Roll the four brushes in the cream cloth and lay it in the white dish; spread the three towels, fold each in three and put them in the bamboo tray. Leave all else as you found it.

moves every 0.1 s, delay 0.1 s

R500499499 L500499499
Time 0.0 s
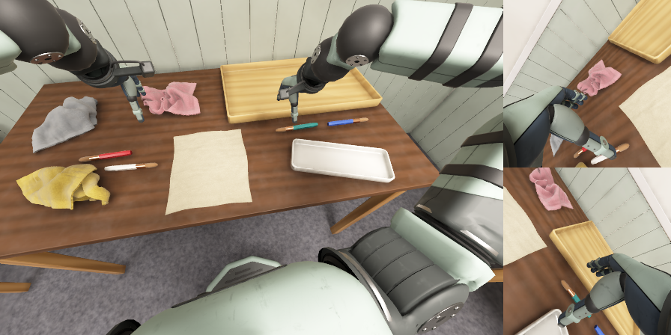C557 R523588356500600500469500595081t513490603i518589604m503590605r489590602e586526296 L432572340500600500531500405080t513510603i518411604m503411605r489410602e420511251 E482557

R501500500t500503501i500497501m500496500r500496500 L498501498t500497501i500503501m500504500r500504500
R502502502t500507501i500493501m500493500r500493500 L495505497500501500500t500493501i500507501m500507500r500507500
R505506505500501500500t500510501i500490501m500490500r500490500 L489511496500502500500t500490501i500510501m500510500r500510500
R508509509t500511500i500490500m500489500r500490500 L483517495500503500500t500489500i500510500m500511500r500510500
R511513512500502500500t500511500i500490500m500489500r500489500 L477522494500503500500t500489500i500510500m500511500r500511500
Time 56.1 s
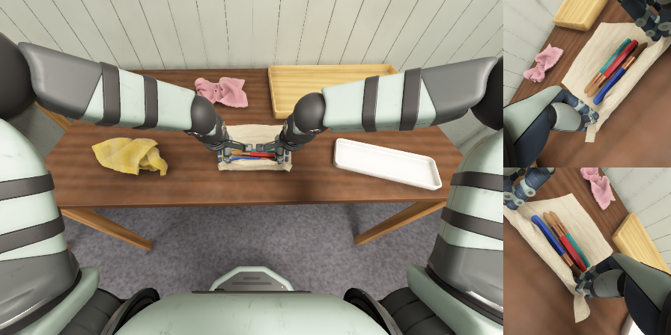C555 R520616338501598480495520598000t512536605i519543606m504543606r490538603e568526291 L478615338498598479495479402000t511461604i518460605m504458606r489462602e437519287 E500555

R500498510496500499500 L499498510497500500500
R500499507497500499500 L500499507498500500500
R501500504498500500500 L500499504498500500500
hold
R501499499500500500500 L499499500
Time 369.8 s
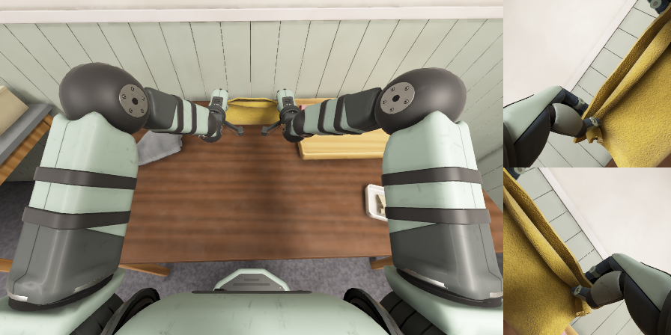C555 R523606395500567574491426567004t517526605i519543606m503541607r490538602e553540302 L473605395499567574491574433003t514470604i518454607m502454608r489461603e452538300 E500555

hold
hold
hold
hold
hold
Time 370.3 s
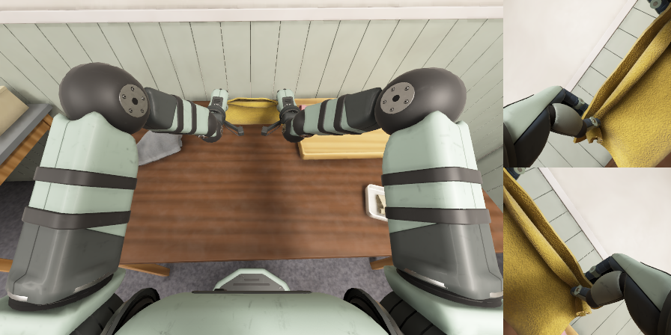C555 R523606395500567574491426567004t517526605i519543606m503541607r490538602e553540302 L473605395499567574491574433003t514470604i518454607m502454608r489461603e452538300 E500555

hold
B500496500
B499491500
B499484501
B499477501
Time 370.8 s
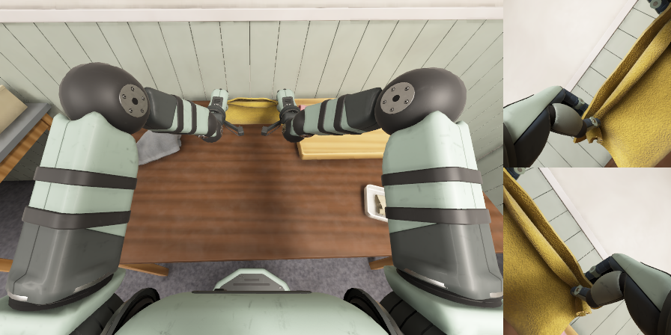C555 R524606395500567574491426567004t517526605i519543606m503541607r490538602e554540302 L474605395500567574491574433003t514470604i518454607m502454608r489461603e452537300 E500555

B499471501
B498466500
B497460501
B497455501
B497449501
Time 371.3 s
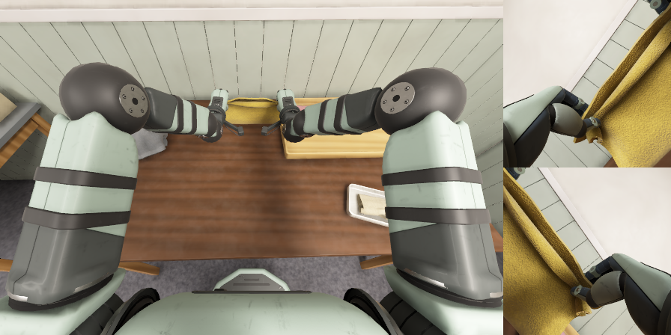C555 R524606395500567574491426567003t517526605i519543606m503541607r490537602e552540302 L474605395499567574491574433003t514470604i518454607m502454608r489461603e450537300 E500555

B497445501
B497442502
R502499499 B497438502
B497434501
B496431501
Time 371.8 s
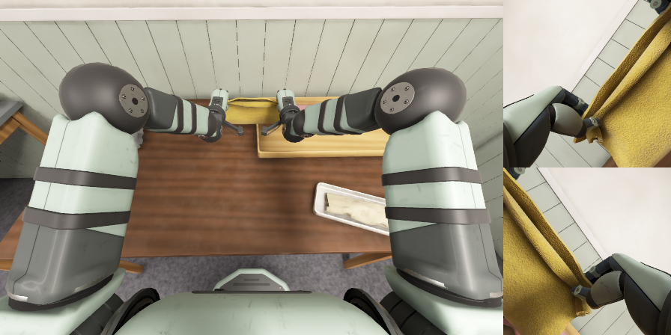C555 R524606395500567574491426567003t517526605i519543606m503541607r490537602e554540302 L474605395500567574491574433003t514470604i518454607m502454608r489461603e453538300 E500555

B496431502
B496430502
B496427502
B496427502
B496428502
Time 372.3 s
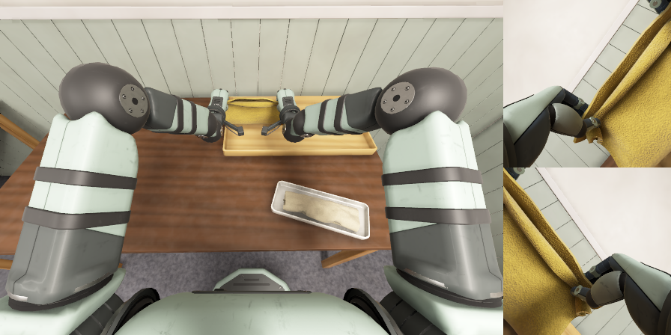C555 R524606395500567574491426567003t517526605i519543606m503541607r490537602e550540302 L473605395499567574491574433003t514470604i518454607m502454608r489461603e448537300 E500555

B496429501
B496430501
B497432502
B497435502
B497437502
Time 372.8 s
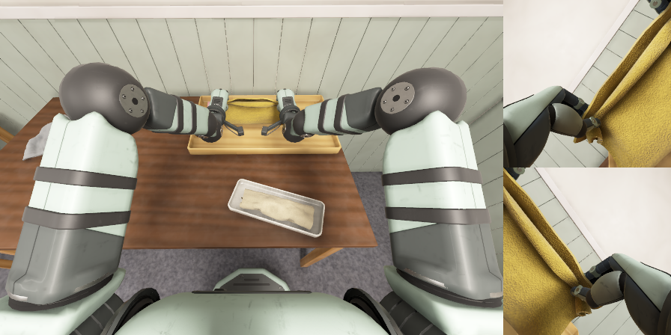C555 R523606395500567574491426567003t517526605i519543606m503541607r490537602e549540302 L473604395499567574491574433003t514470604i518454607m502454608r489461603e448538300 E500555

B497442501
B497447501
B497451501
B497455501
B498460501
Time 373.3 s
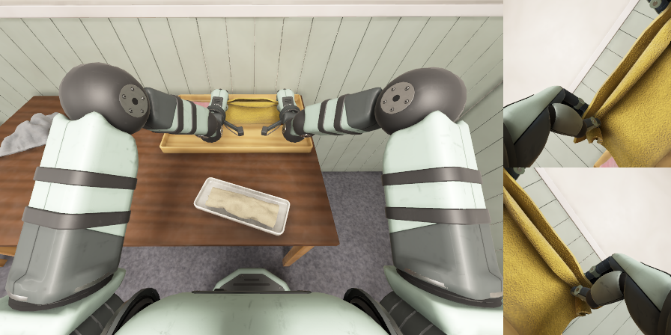C555 R523606395500567574491426567003t517526605i519543606m503541607r490537602e551540302 L473605395499567574491574433003t514470604i518454607m502454608r489461603e449538300 E500555

B498465501
B499471501
B499478501
B499485500
B499491500
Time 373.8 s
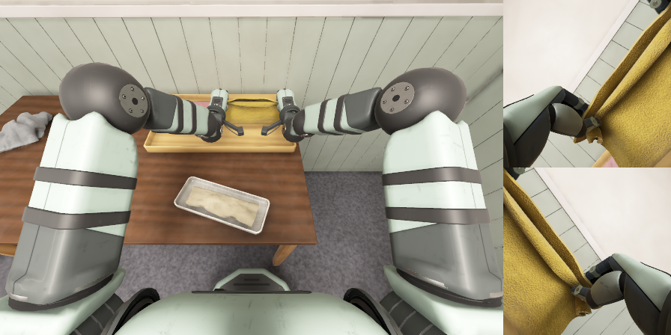C555 R523606395500567574491426567003t517526605i519543606m503541607r490537602e552540302 L473604395499567574491574433003t514470604i518454607m502454608r489461603e450538300 E500555

hold
hold
hold
hold
hold
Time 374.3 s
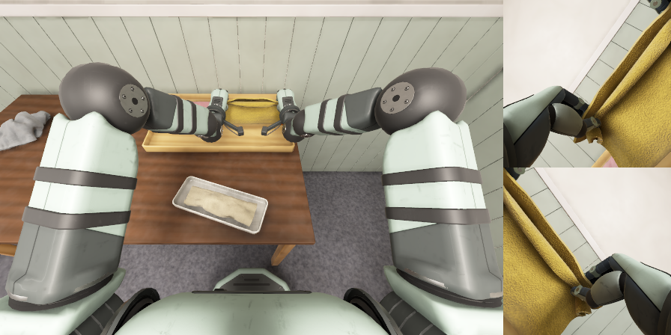C555 R523606395500567574491426567003t517526605i519543606m503541607r490537602e554540302 L473605395499567574491574433003t514470604i518454607m502454608r489461603e452538300 E500555

hold
hold
hold
hold
hold
R500499501 L501499501
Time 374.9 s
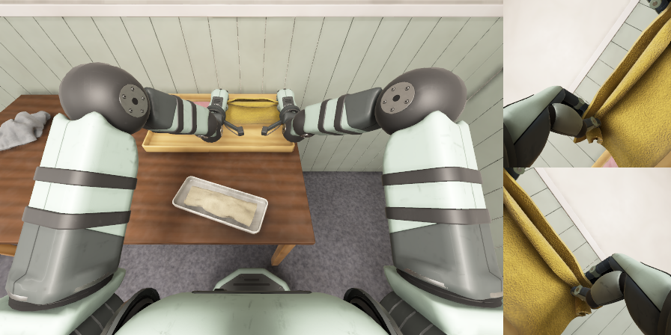C555 R523606395500567574491426567003t517526605i519543606m503541607r490537602e553540302 L473605395499567574491574433003t514470604i518454607m502454608r489461603e452538300 E500555

R501500504 L502500504501500500500
R502502509502500500500 L503502509
R503503514 L504504513502500500500
R503505517503500500500 L506505517503500500500
R503506519503500500500 L506507518504500500500
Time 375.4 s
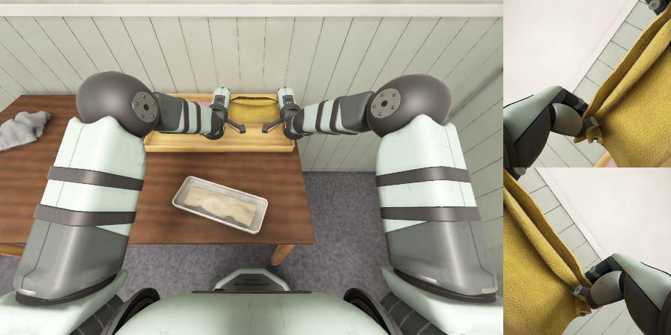C555 R524607401500566575491425566003t517526604i519543606m503541607r490537602e552542303 L475606400499566575491575434003t514470604i518454607m502454608r489461603e453541302 E500555

R503509518503500500500 L505508518504500499500
R502509518503500500500 L503509517503500499500
R501511517503500500500 L501510517503500500500
R500512517503500500500 L500512517503500500500
R500515516503500500500 L500515516503500500500
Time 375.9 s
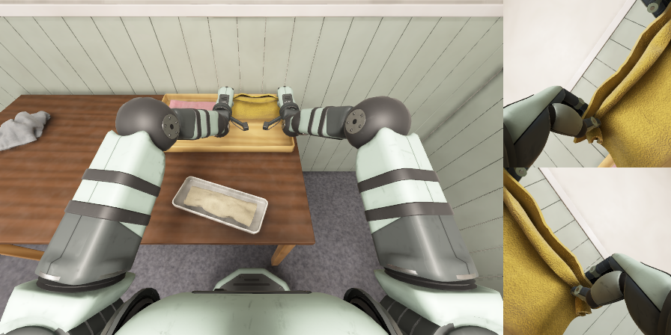C555 R525612411500562578491422562003t517526604i519543606m503541607r490537602e549553307 L476611410499562578491578438003t514470604i518454607m502454608r489461603e456553306 E500555

R500516514503500500500 L500517514503500500500t504465481
R500518510 L500518510
R500519506 L500519506
R500520503499500501500 L500519502499501500500
R500520500497500501500 L500520499497500500500
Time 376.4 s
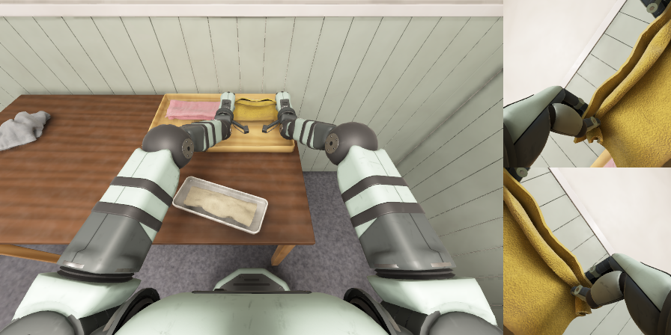C555 R525622417500560580491421560003t517526604i519543606m503541607r490537602e546569309 L476621417499560580491580440002t514469604i518454607m502454608r489461603e457569308 E500555

R500518494495500500500 L500518494494500500500
R500516488493500500500 L500517488492500499500
R500513484492500500500 L499513484492500499500
R500514483491500500500 L499514483492500500500
R500513484491500500500 L499513484492500500500
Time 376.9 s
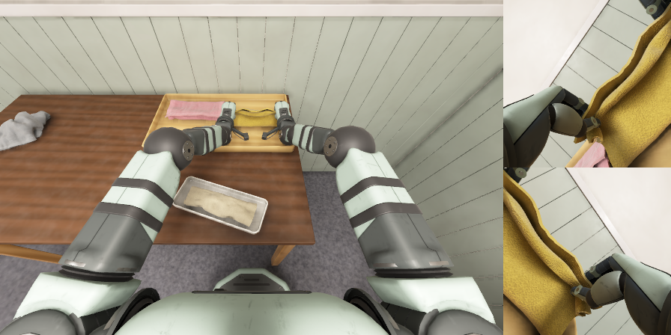C555 R525632413499570572491428569003t517526604i519543606m503541607r490537601e546571309 L477631412500570572491572431003t514470605i518454607m502454608r489461602e457571308 E500555

R500513484492500500500i496476487 L499513484491500500500
R500511485492500500500 L499511485491500500500
R500511485491500500500 L499510486492500500500
R500509487491500500500 L500509487492500500500
R500508489492500500500 L500508488491499500500
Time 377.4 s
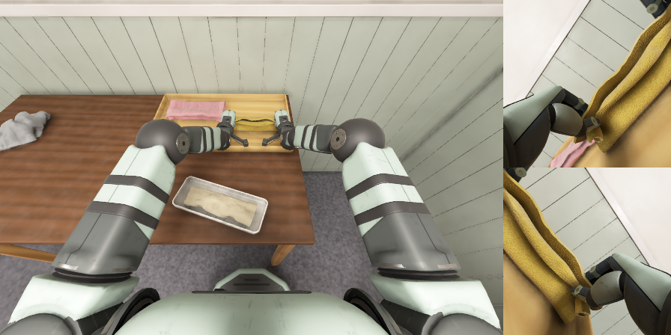C555 R525639405499580560491440580003t517525605i518543606m503540607r491536601e548566309 L476638405500580560491560421003t514470605i518454607m503455608r489461602e456566308 E500555

R500508490491500500500 L499508490491499500500t504464480
R500507490491500500500 L499507491492500500500
R499506491491500500500 L500506491492501500500
R499505492492500500500r500499499 L500505492491500500500
R500505493492501500500 L500506493491500500500
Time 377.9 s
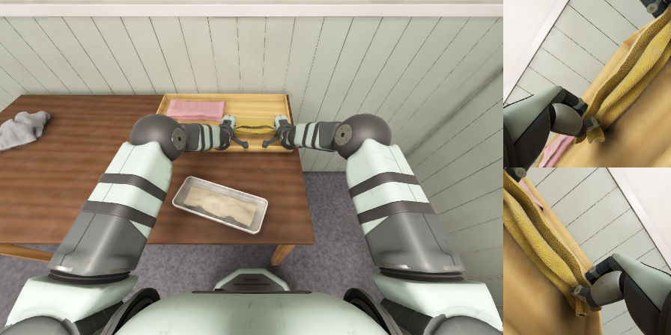C555 R525644400499588547491454588003t517525605i518542606m503540606r491536601e549563309 L476642400500588547491547412003t514470605i518455606m503455608r489462602e455563308 E500555

R501505494491500500500t501538481 L500506494492500500500
R500505496492500500500 L500505495492500500500
R500504496493500500500 L500503496493500500500
R499503496495500500500 L500502498495500500500
R500500498497500500500 L499501498
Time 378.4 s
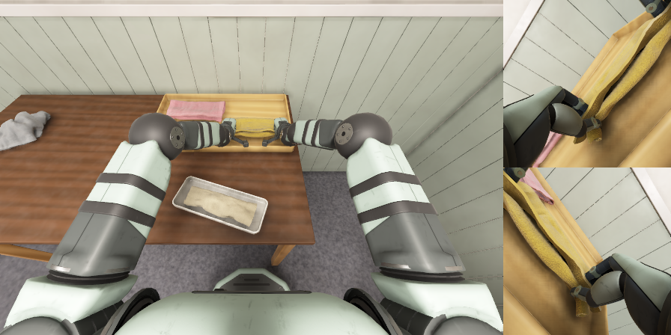C555 R525647398500594534491466594003t517525605i518542605m504539606r490536600e549563309 L477646397500594534491534406002t514471605i518455606m503455607r489462602e455562308 E500555

R500500499 L499500498499500500500
hold
hold
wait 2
R500499498498500500500t500535484i497481490m501491494r500502500 L500499498498500500500t503467483i498521490m502513492r500498501
R501499497496500500500t498519493i499496497m500504498r499508501 L499499497496500500500t501485494i500505497m501500497r500492501
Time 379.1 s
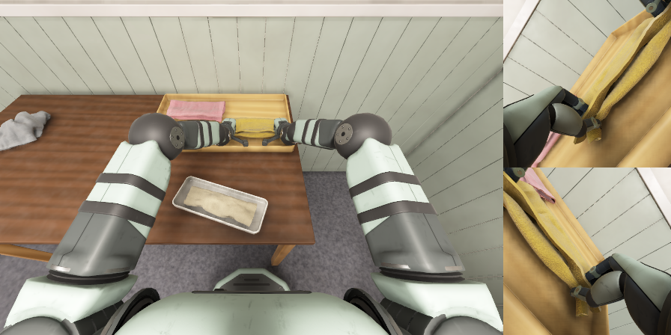C555 R525647398500595532491468594003t517525605i518542605m503539606r490536600e549563309 L476646397500595532491532406002t514471605i518455606m502455607r489462602e455562308 E500555

R501498496494500500500t496498499i500516501m500518500r498523503 L499499496494500500500t499506499i500487500m501487499r499480501
R501498495494500500500t496491500i499516500m501519500r499525502 L499499495493500500500t499514500i500483500m502483499r500480500
R500498494493500500500t495488500i499519499m501516499r501521500 L500498495493500500500t499516500i499484498m502484498r501487499
R500498494493500500500m500511499r501509499 L500497494493500500500m501491499r501491499
R500497494493500500500t499497500i500506500m500505500 L500498494493500500500t500504500i500497499m500497500
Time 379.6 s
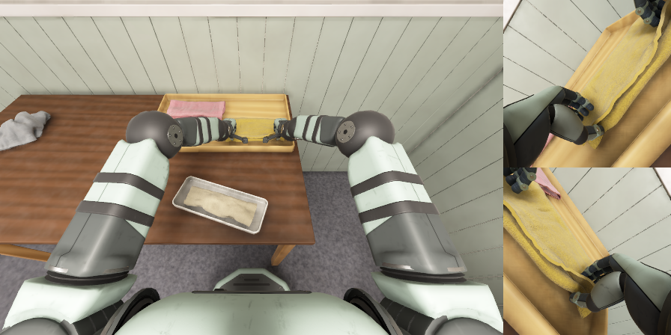C555 R526647396500598521491479597032t513516605i517561605m504561605r490563602e549561309 L476646395500598521491521403033t513484605i518438605m504438605r490441602e455561308 E500555

R500498494493500500500i501500500m500501500 L499499494493500501500t500499500
R500498494492500500500m500499500 L499499494492500501500t500499500
R500499494491500500500 L500498494491500500500t500499500
R500498494491500500500i500499500 L500497494491500500500
R500498494490500500500 L499497494491500500500
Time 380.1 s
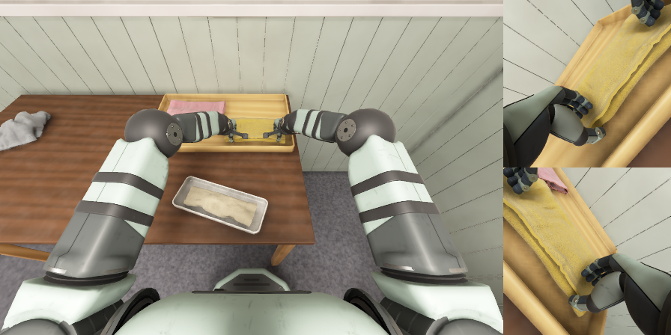C555 R526647393499600507491493599036t512515605i518564605m504563605r490564602e548560309 L476646392500600507491507401035t513485605i518436605m503436605r490436602e455560307 E500555

R500497494490500499500 L500497494491500500500
R500497494491500500500 L500497495491500500500
R500494495493500500500 L500494495492500500500
R500490495495500500500 L500491495494500500500
R500486495497500500500 L500487495
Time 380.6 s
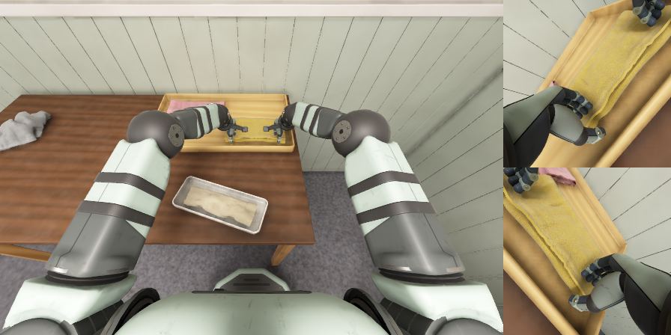C555 R526645390500600491491509599036t512515605i518563605m504563605r490564602e547561308 L476644390500600491491491401035t513485605i518436605m503436605r490436602e455561307 E500555

R500483494499500500500 L499483495
R500478491502500500500 L499477491502500500500
R500474486504500500500 L499474486504500500500
R500470479505500500500 L500471479505500500500
R500471475505500500500e513466487 L500471475504500500500
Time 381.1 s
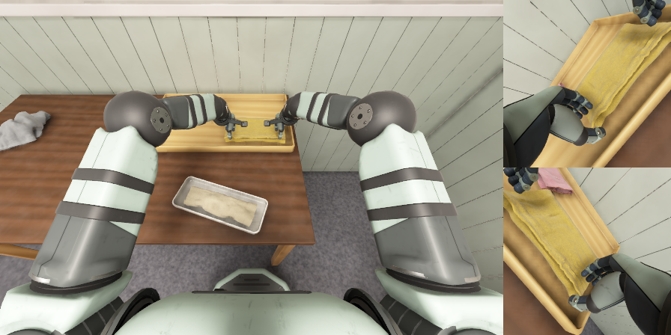C555 R526635386500600493491507599036t512515605i518563605m504563605r490564602e549550306 L476633385500600493491493401035t513485605i518436605m503436605r490436602e454550305 E500555

R500482482e510482492 L500481482503500500500
R500493492
hold
hold
R499500499
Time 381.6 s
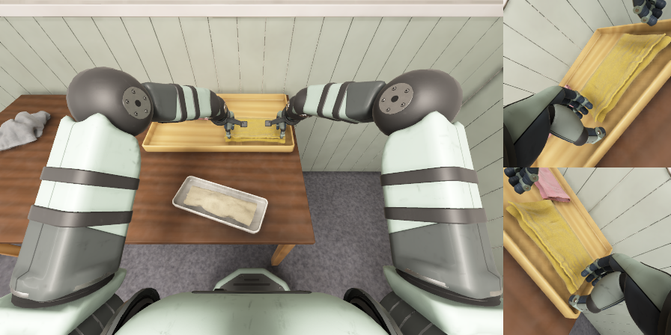C555 R526628381500600497491503600036t512515605i518563605m504563605r490564602e553540302 L476627380500600497491497400035t513485605i518436605m503436605r490436602e452539301 E500555

hold
R499497497 L499497497
hold
hold
L500499499
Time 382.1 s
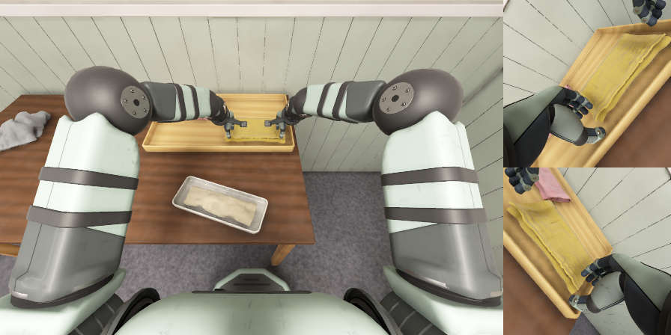C555 R526628380500600497491503600036t512515605i518563605m504563605r490564602e553540302 L476627380500600497491497400035t513485605i518436605m503436605r490436602e452539301 E500555

hold
hold
R501498497500498500500t501502500r500497500 L498499495500499500500t500498500i500503500m500502500r500502500
R503497495501496500500t501510498i500495499m500498499 L496498491500498500500t500491499i500504500
R507496493501493500500t500502500i500499500m500499500r500499500 L493497485501497500500t500499500i500500501r500501500
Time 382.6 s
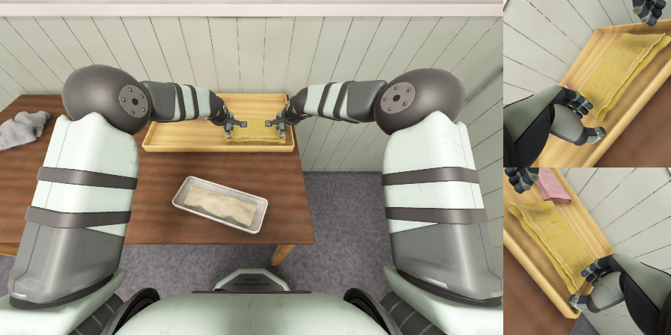C555 R526628380500600496489503599034t513516605i518563605m504563605r490563602e553540302 L476627379500600497492497400033t513484605i518438605m503437605r490437602e452538300 E500555

R510494491501490500500t500506499i500497500m500498500r500499500 L490495478501497500500t500496499i500502500m500502499r500501500
R513493488501487500500t500497501i500501501 L486494472501496500500t500503500i499500500m500501500
R514492487502485500500 L485494470501495500500t500502500i500501500
R513493488502486500500t500497500i500501500 L486495472501495500500
R512494490501488500500 L488496476501495500500e490488492
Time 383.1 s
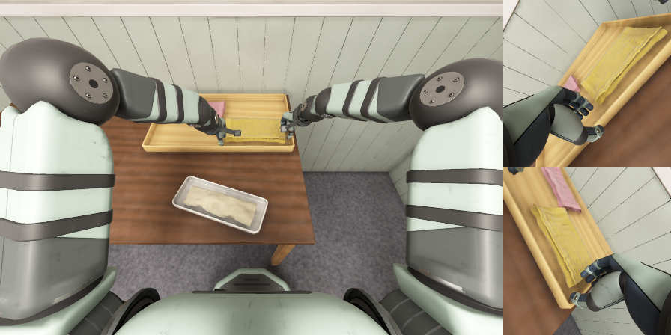C555 R532625375500600499468501595030t513519605i518561606m504561605r490561602e562535299 L470625367500600499499499400030t513482604i517439605m503439605r490439602e448529295 E500555

R508496493501491501500 L491497482501497500500
R505497495501495500500 L494498489501498500500
R502499497500498500500 L496499494
hold
hold
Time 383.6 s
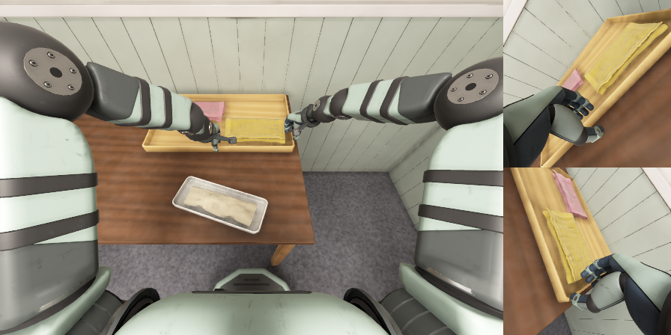C555 R535624373500600500458500591031t513518604i518561605m504561605r490561602e568534297 L466624360500600500504500400030t513482604i518439606m503439605r490439602e444525292 E500555

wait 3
R500499500 L500500500
hold
R500500499 L500500500
hold
hold
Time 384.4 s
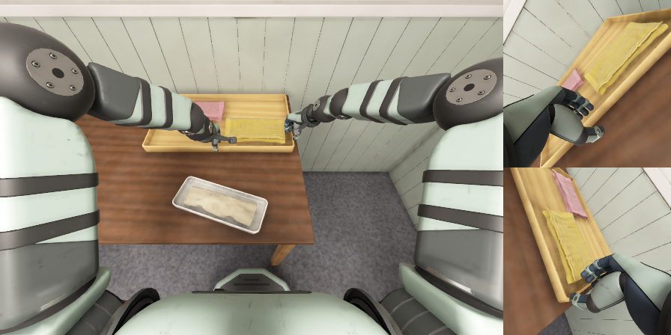C555 R535624373500600500458500591031t513518604i518561605m504561605r490561602e568534297 L466624361500600500504500400030t513482604i518439606m503439605r490439602e444525292 E500555

hold
B500503500
B501507501
B502512502
B503517502
B503523503
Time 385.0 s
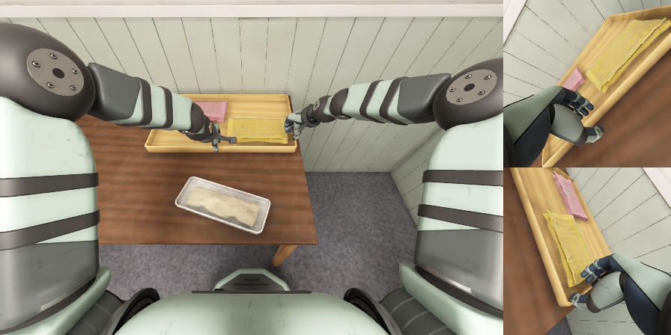C555 R535624373500600500458500591031t513518604i518561605m504561605r490561602e568534297 L466624361500600500503500400030t513482604i518439606m503439605r490439602e444525292 E500555

L498500499 B504529503
B504533504
B505537505
B506541506
B506546506
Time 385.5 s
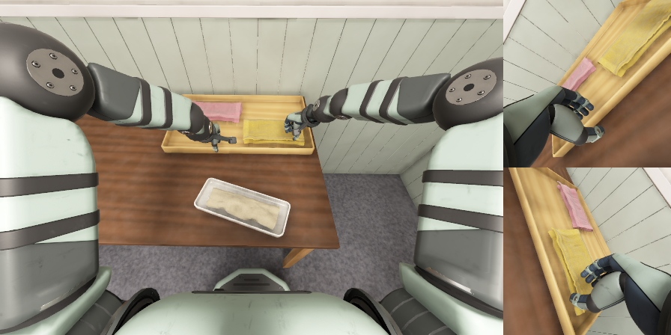C555 R535624373500600500458500591031t513518604i518561605m504561605r490561602e570534297 L466624361500600500504500400030t513482604i518439606m503439605r490439602e446525292 E500555

B507550506
B507554506
B508558507
B508561508
B509564508
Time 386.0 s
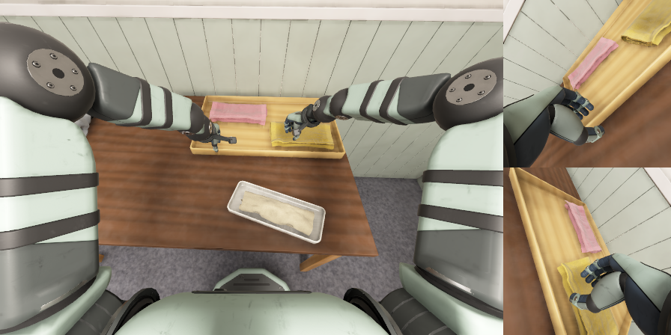C555 R535624373500600500458500591031t513518604i518561605m504561605r490561602e571534296 L466624361500600500504500400030t513482604i518439606m503439605r490439602e447525292 E500555

B509566508
B509569509
B509571509
B509573509
B510574509
